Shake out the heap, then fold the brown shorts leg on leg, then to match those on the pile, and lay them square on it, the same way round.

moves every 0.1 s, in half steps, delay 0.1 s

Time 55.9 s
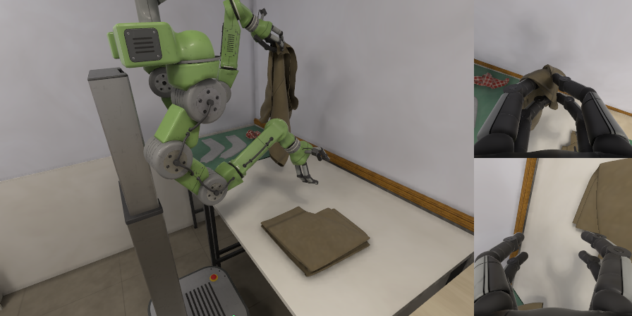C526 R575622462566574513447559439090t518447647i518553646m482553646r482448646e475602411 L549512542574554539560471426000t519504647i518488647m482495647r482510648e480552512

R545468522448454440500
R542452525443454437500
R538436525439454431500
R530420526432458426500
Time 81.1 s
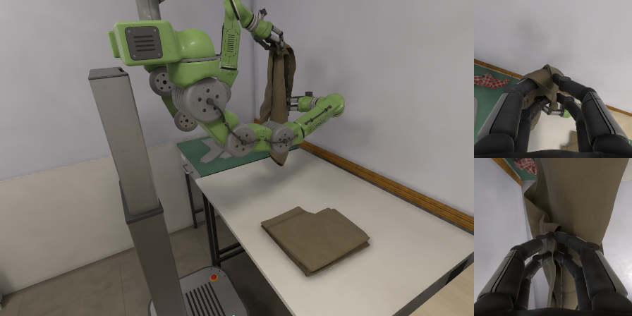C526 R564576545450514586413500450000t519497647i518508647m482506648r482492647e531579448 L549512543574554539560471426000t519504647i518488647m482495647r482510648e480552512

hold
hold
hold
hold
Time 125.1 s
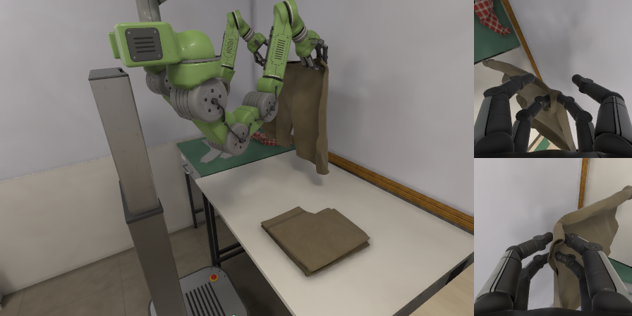C526 R584529510563567539440574471000t519494645i518510646m482510645r482495644e519555459 L545529584569570520570429505059t518537646i518463647m482496646r482511648e476553545

L494496503496494499500
hold
L494498501
L494498501502500500500
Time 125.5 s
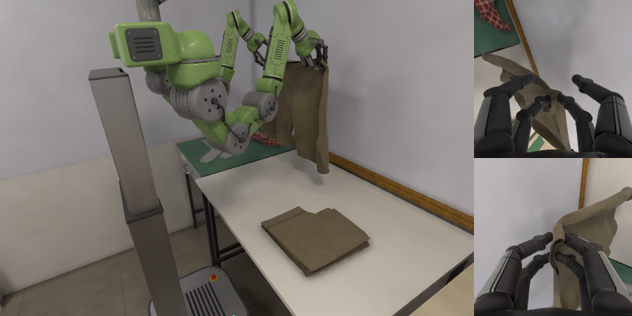C526 R584529510564566539440575471000t519494645i518510646m482510645r482495644e519555459 L545529584569570519569429510059t518537646i518463647m482497646r482511648e476553546

L496498501
hold
R501498490
hold
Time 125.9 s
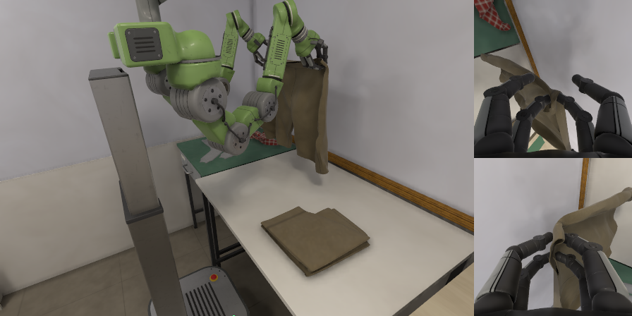C526 R584529510564566539440575471000t519494645i518510646m482510645r482495644e519555459 L545529585570569519569428509059t518537646i518463647m482497646r482511648e476553546

hold
hold
hold
hold
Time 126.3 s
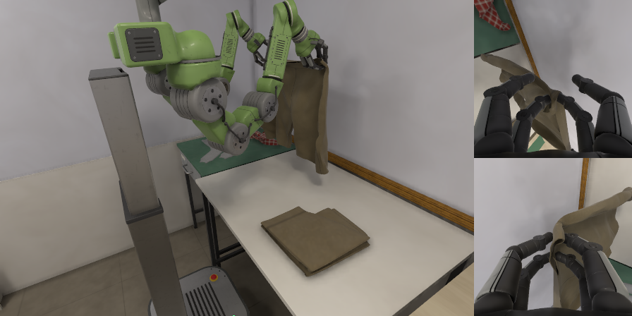C526 R584529510564566539440575471000t519494645i518510646m482510645r482495644e519555459 L545529584570569519569428509059t518537646i518463647m482497646r482511648e476553546

hold
hold
hold
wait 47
R496488501 L498488496
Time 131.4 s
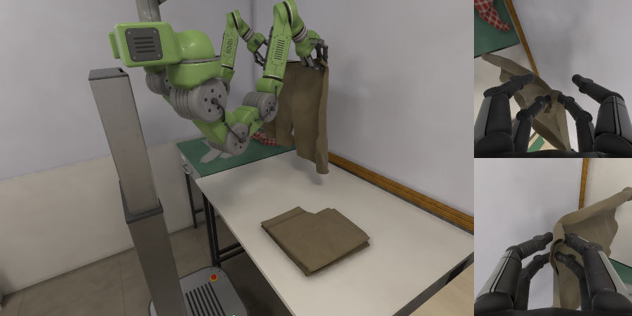C526 R584529510564566539440575471000t519494645i518510646m482510645r482495644e519555459 L545529584570569519569428509059t518537646i518463647m482497646r482511648e476553546

R497472508 L504472498
R527432521 L532432512
R561394532 L562394528
R569392531 L567392532
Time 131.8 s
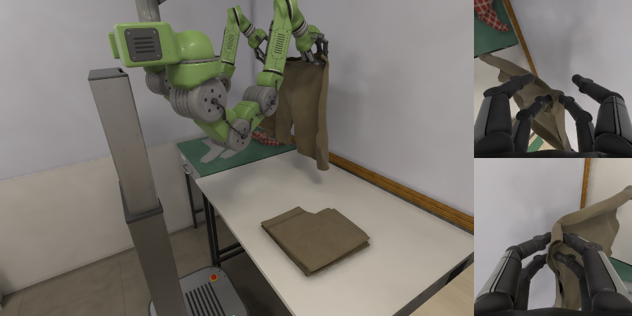C526 R585525512564567538440574471000t519494645i518510646m482510645r482495644e521548462 L546525585569570519569428509059t518537646i518463647m482497646r482511648e479546548

R540436515 L540436515
R499494494e479478477 L499492494e479480477
R456552473 L454550474
R424590457 L424590459
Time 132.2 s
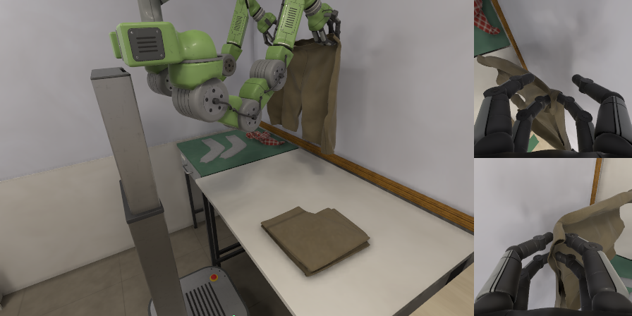C526 R596509518563567538439574470000t519494645i518510646m482510645r482495644e524530462 L558510591568570519570429509059t518537646i518463647m482497646r482511648e481528548

R428590461 L428594461
R463554479 L463554477
R502506498498500502500e511504509 L504504498
R543448519 L543448519
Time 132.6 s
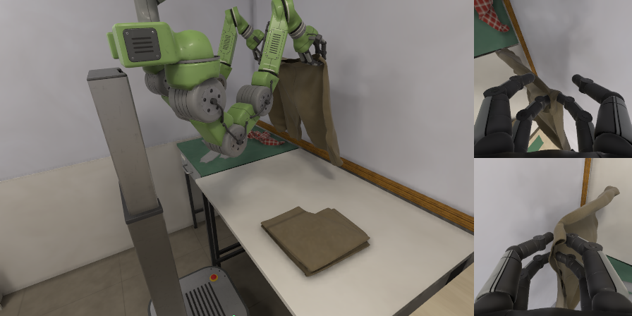C526 R582525511565565539441576471000t519494645i518510646m482510645r482495644e515550456 L544525584570568520568427509059t518537646i518463647m482497646r482511648e473549543

R569408531 L567408532
R564400528 L564400530
R532434512 L532434514
R495482493e493482489 L493482495e506480503
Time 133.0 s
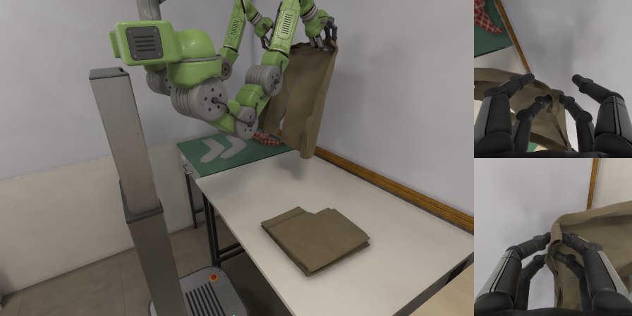C526 R593513517563567538439574470000t519494645i518510646m482510645r482495644e523531461 L555513589569570519570429509059t518537646i518463647m482497646r482511648e480529547

R454544474 L454546474
R428592461 L428592461
R432598460 L431598463
R461560477 L463558477
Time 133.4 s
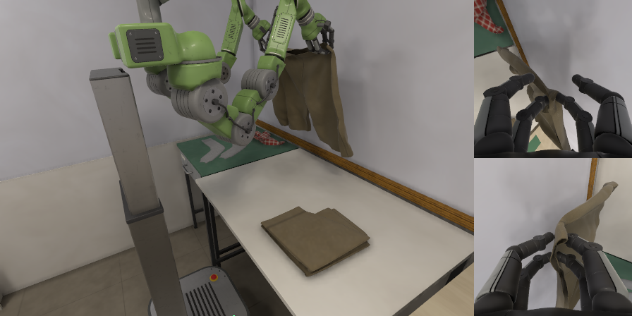C526 R588518514564566539440575471000t519494645i518510646m482510645r482495644e518540457 L550519587570569520569428509059t518537646i518463647m482497646r482511648e476540545

R500506498 L501504496
R543446519e540442529 L541446519e552452540
R569404531 L567406534
R566400530 L565400532
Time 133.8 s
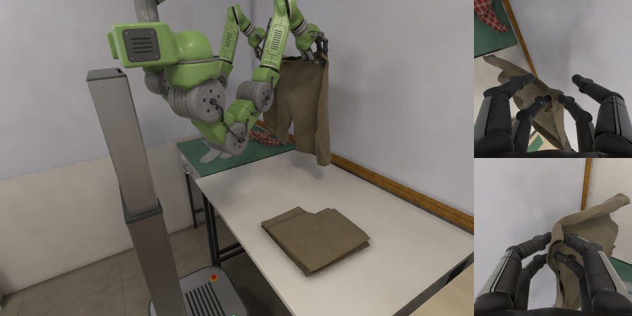C526 R586521513564566539440575471000t519494645i518510646m482510645r482494644e518543458 L548521586569569520569428509059t518537646i518463647m482497646r482511648e477544546

R532440512 L532440512
R493488491e491486489 L491488491e481480480
R454546472 L452546472
R430588461 L428588461
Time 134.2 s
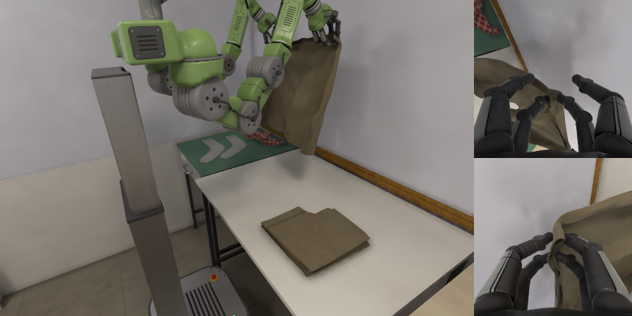C526 R596509518563567538439574470000t519494645i518510646m482510645r482494644e522528460 L557509591569570519570429509059t518537646i518463647m482497646r482511648e481528548

R433596462 L433596462
R463560479 L463560479
R491520491
R504504498 L504504499
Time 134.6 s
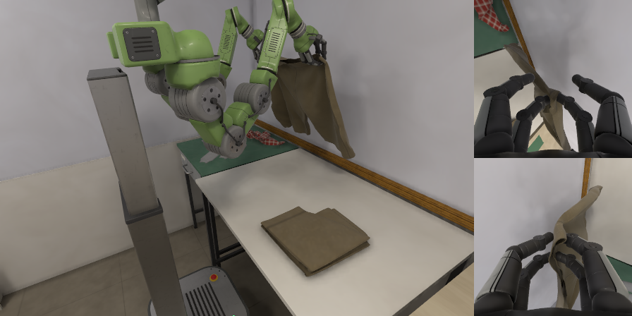C526 R583525511565566539441575471000t519494645i518510646m482510645r482494644e513547454 L544526584570568520568428509059t518537646i518463647m482497646r482511648e472548542

hold
hold
hold
hold
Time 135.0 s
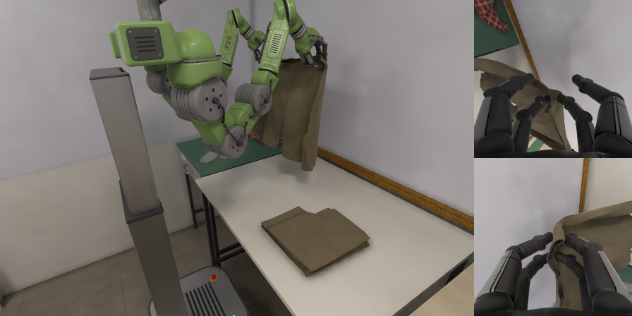C526 R584527512564567538440574471000t519494645i518510646m482510645r482495644e513547454 L546527584569569520569428509059t518537646i518463647m482497646r482511648e472548542

hold
hold
R501500496
hold
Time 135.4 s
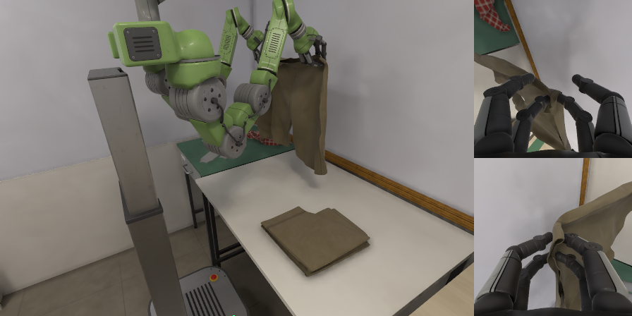C526 R583526511564566539440575471000t519494645i518510646m482510645r482495644e513547454 L545526584569569520569428509059t518537646i518463647m482497646r482511648e472548542

hold
hold
hold
hold
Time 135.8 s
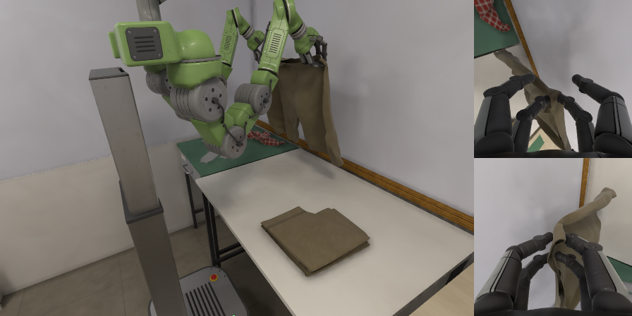C526 R583526511564567539440574471000t519494645i518510646m482510645r482495644e513547454 L545526584569569520569428509059t518537646i518463647m482497646r482511648e472548542

hold
hold
hold
hold
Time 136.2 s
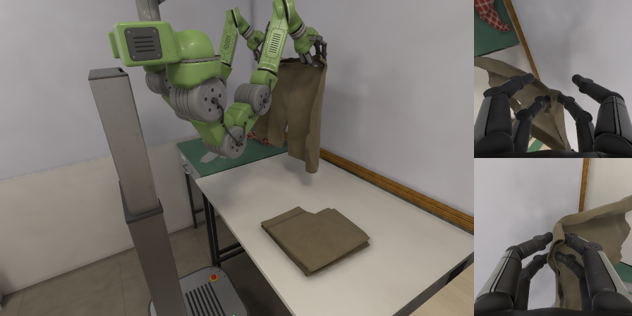C526 R583526511564567539440575471000t519494645i518510646m482510645r482495644e513547454 L545526584569569520569428509059t518537646i518463647m482497646r482511648e472548542

hold
hold
hold
hold
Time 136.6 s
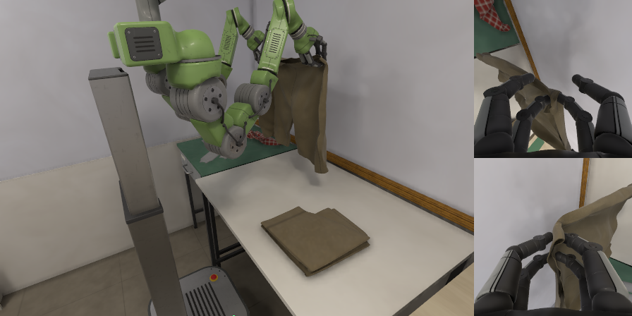C526 R583526511564567538440574471000t519494645i518510646m482510645r482495644e513547454 L545526584569569520569428509059t518537646i518463647m482497646r482511648e472548542

hold
hold
hold
hold
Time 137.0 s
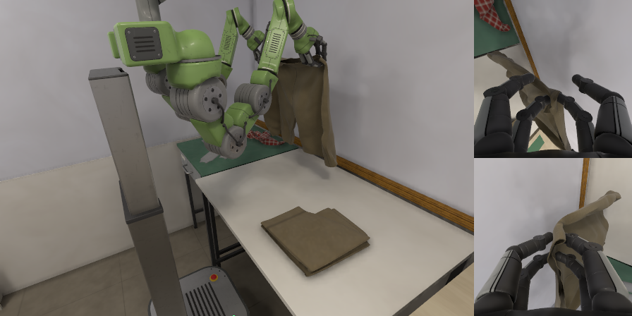C526 R583526511564567538440574471000t519494645i518510646m482510645r482495644e513547454 L545526584569569520569428509059t518537646i518463647m482497646r482511648e472548542

hold
hold
hold
hold
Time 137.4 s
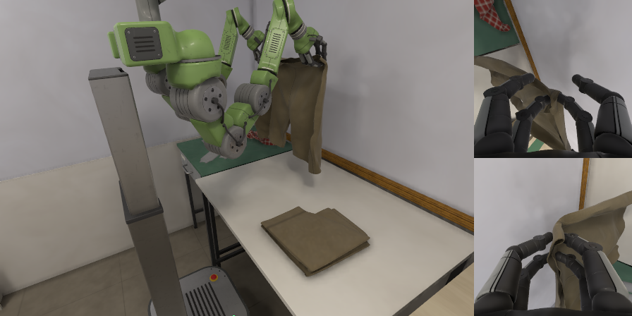C526 R583526511564567538440574471000t519494645i518510646m482510645r482495644e513547454 L545526584569569520569428509059t518537646i518463647m482497646r482511648e472548542

hold
hold
hold
hold
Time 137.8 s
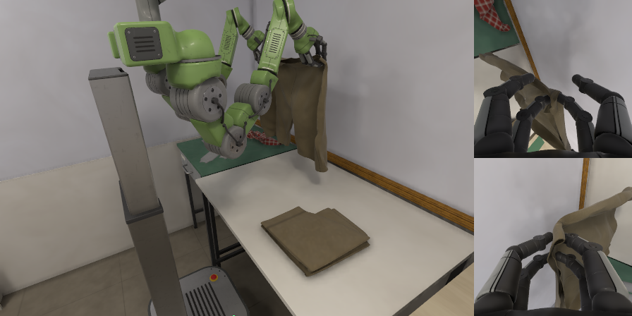C526 R583526511564567538440574471000t519494645i518510646m482510645r482495644e513547454 L545526584569569520569428509059t518537646i518463647m482497646r482511648e472548542

hold
hold
hold
hold
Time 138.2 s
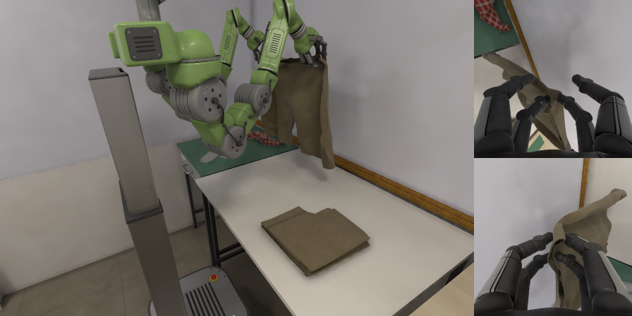C526 R583526511564567538440574471000t519494645i518510646m482510645r482495644e513547454 L545526584569569520569428509059t518537646i518463647m482497646r482511648e472548542

hold
hold
hold
hold
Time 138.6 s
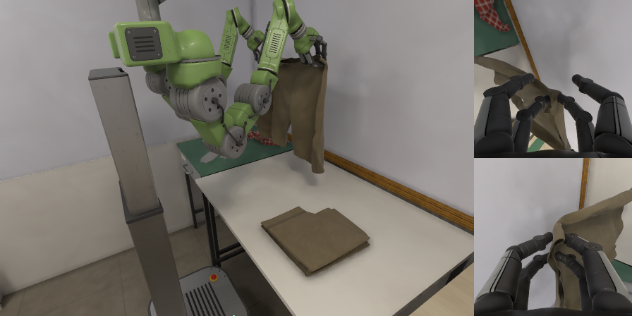C526 R583526511564567538440574471000t519494645i518510646m482510645r482495644e513547454 L545526584569569520569428509059t518537646i518463647m482497646r482511648e472548542

hold
hold
hold
hold
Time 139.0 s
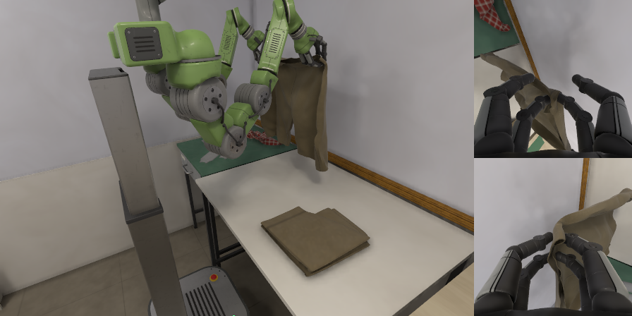C526 R583526511564567538440574471000t519494645i518510646m482510645r482495644e513547454 L545526584569569520569428509059t518537646i518463647m482497646r482511648e472548542

hold
hold
hold
hold
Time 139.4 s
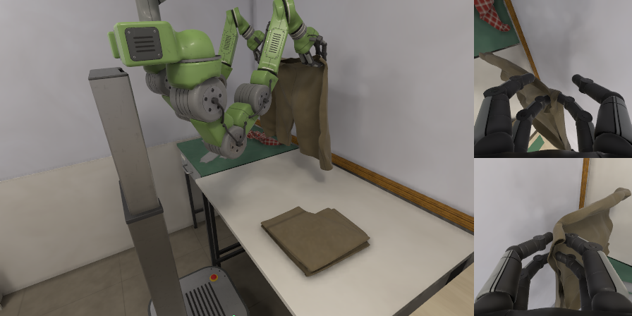C526 R583526511564567538440574471000t519494645i518510646m482510645r482495644e513547454 L545526584569569520569428509059t518537646i518463647m482497646r482511648e472548542

hold
hold
hold
hold
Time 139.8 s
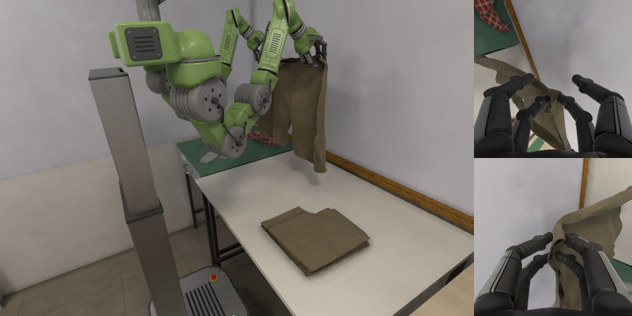C526 R583526511564567538440574471000t519494645i518510646m482510645r482495644e513547454 L545526584569569520569428509059t518537646i518463647m482497646r482511648e472548542

hold
hold
hold
hold
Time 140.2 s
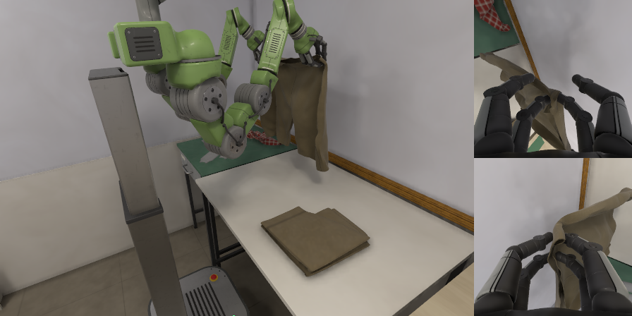C526 R583526511564567538440574471000t519494645i518510646m482510645r482495644e513547454 L545526584569569520569428509059t518537646i518463647m482497646r482511648e472548542

hold
hold
hold
hold
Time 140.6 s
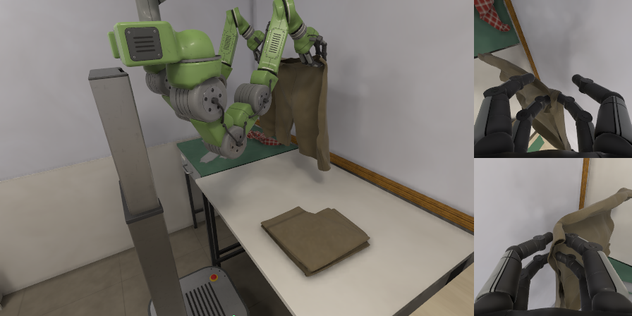C526 R583526511564567538440574471000t519494645i518510646m482510645r482495644e513547454 L545526584569569520569428509059t518537646i518463647m482497646r482511648e472548542

hold
hold
hold
hold
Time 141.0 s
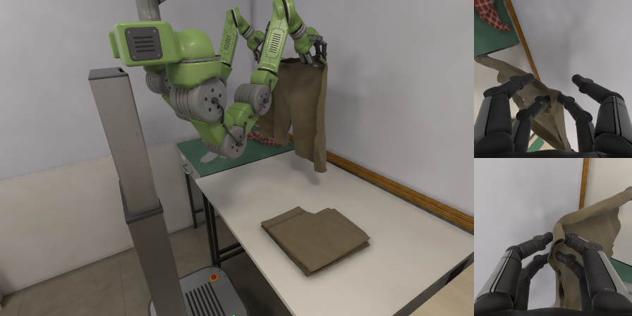C526 R583526511564567538440574471000t519494645i518510646m482510645r482495644e513547454 L545526584569569520569428509059t518537646i518463647m482497646r482511648e472548542

hold
hold
hold
hold
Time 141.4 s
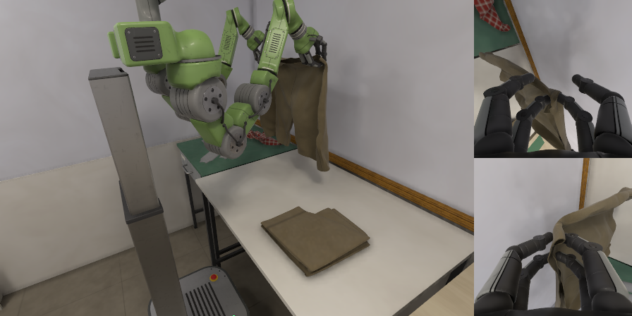C526 R583526511564567538440574471000t519494645i518510646m482510645r482495643e513547454 L545526584569569520569428509059t518537646i518463647m482497646r482511648e472548542

hold
hold
hold
hold
